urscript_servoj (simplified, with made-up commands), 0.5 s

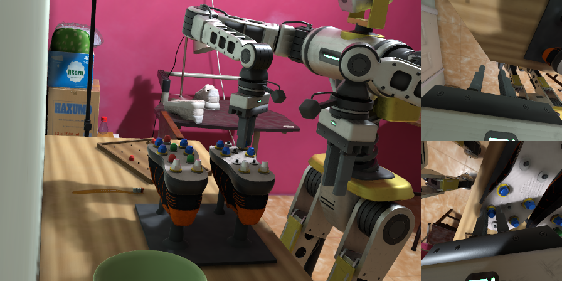R joints 96 26 -99 127 -90 82 158, 291 -49 989, 0 0 -100, 84 55 0, 18. L joints 46 83 -34 123 -88 103 30, 330 359 1047, 0 0 -100, -14 -99 0, 30. Torso joints 460. Base. Camera 892 1043 1350, -41 -87 -28, -91 39 12
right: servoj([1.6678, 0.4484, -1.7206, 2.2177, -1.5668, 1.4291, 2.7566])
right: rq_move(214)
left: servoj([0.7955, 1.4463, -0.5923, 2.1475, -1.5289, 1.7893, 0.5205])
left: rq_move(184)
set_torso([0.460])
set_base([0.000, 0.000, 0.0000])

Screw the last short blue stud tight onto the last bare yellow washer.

right: servoj([1.6649, 0.4484, -1.7224, 2.2176, -1.5709, 1.4288, 2.7342])
right: rq_move(179)
set_base([0.000, 0.000, -0.0002])
